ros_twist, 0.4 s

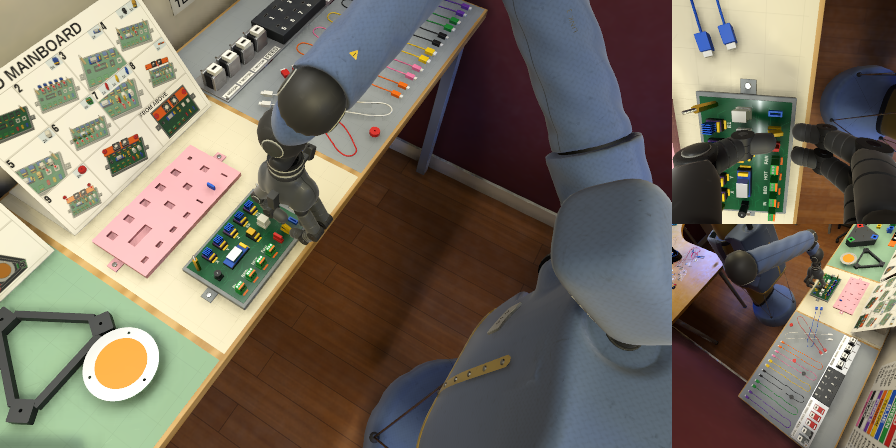R 567 -22 789, 0 0 -100, -100 -4 0, 17, tips 0 -21 159, 15 19 160, -15 19 160. Base. Camera 235 357 1618, 27 -44 -85, -83 -56 3

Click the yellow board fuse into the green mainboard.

twist: {linear: {x: -0.001, y: -0.001, z: -0.019}, angular: {x: 0.00, y: -0.01, z: -0.04}}
gripper: {position: 0.017}
thumb: {thumb_x: 0.000, thumb_y: 0.000, thumb_z: 0.000}
index: {index_x: 0.000, index_y: 0.000, index_z: 0.000}
middle: {middle_x: 0.000, middle_y: 0.000, middle_z: 0.000}
cmd_vel: {linear: {x: 0.000, y: 0.000}, angular: {z: 0.000}}
